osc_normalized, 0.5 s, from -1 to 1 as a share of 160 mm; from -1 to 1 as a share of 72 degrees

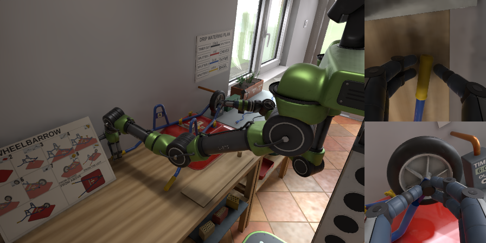R 574 -280 178, 98 -3 -20, -9 -94 -33, 10, tips 0 -12 143, 12 15 147, -12 15 147. L 798 324 34, -5 3 -100, 98 -21 -5, 24, tips 0 21 146, 12 -20 147, -12 -20 147. Base. Camera -49 811 730, 57 -67 -48, -76 -66 1

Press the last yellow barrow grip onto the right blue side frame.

[0.000, 0.000, 0.000, 0.000, 0.000, 0.000, 0.99, 0.000, 0.000, 0.000, 0.000, 0.000, 0.000, 0.000, 0.000, 0.000, 0.044, 0.171, -0.008, 0.104, -0.010, -0.028, 0.62, 0.000, 0.000, 0.000, 0.000, 0.000, 0.000, 0.000, 0.000, 0.000, 0.000, 0.000, 0.000]
